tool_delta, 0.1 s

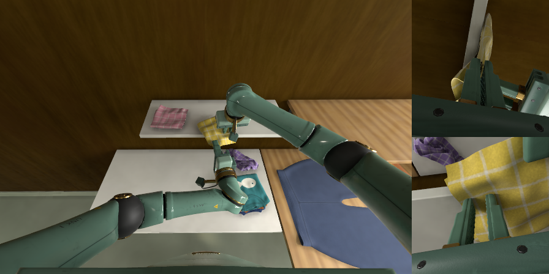R 87 467 460, -4 94 35, -99 0 -13, 16. L 36 480 396, -20 0 98, 2 -100 0, 3. Base. Head 0 48. Camera 1645, 0 74 67, 100 0 0

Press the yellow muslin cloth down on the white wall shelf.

R499498493501501500500 L501500501500497500497
